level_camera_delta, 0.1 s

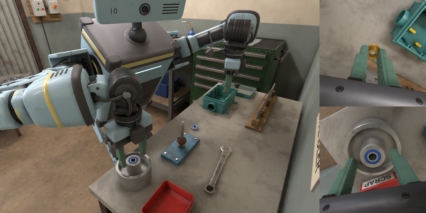R -78 377 379, 0 100 0, 74 -1 67, 55. L 257 306 665, 0 100 1, 31 0 95, 16. Base. Camera 1323, -1 50 86, 100 1 0

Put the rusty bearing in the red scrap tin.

R508460506500500500500 L500500500500500500492 B500500500
